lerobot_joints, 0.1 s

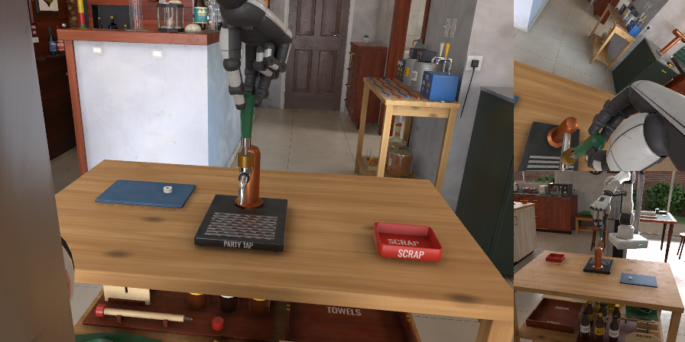R joints 36 2 99 -24 50 4, 537 -359 291, -1 0 -100, 67 -74 -1, 20, tips 22 47 176, 34 88 178, 9 88 178, -14 60 80, -31 59 72. Torso joints 454. Camera -264 -118 443, 89 -30 -34, -31 -95 3
{"j1.pos": 36.0, "j2.pos": 2.3, "j3.pos": 99.1, "j4.pos": -24.4, "j5.pos": 50.4, "j6.pos": 4.2, "grip.pos": 15, "thumb_x.pos": 21.6, "thumb_y.pos": 46.5, "thumb_z.pos": 176.0, "index_x.pos": 33.6, "index_y.pos": 87.9, "index_z.pos": 178.4, "middle_x.pos": 9.0, "middle_y.pos": 87.5, "middle_z.pos": 177.5, "ring_x.pos": -14.5, "ring_y.pos": 60.2, "ring_z.pos": 79.8, "little_x.pos": -31.1, "little_y.pos": 59.5, "little_z.pos": 72.2, "t1.pos": 453.7}

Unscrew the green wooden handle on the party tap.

{"j1.pos": 40.1, "j2.pos": 2.6, "j3.pos": 98.6, "j4.pos": -8.3, "j5.pos": 49.2, "j6.pos": -20.8, "grip.pos": 4, "thumb_x.pos": 24.5, "thumb_y.pos": 74.1, "thumb_z.pos": 165.7, "index_x.pos": 31.0, "index_y.pos": 72.3, "index_z.pos": 172.7, "middle_x.pos": 8.3, "middle_y.pos": 73.7, "middle_z.pos": 171.5, "ring_x.pos": -14.7, "ring_y.pos": 59.9, "ring_z.pos": 79.9, "little_x.pos": -30.3, "little_y.pos": 59.1, "little_z.pos": 72.5, "t1.pos": 453.8}
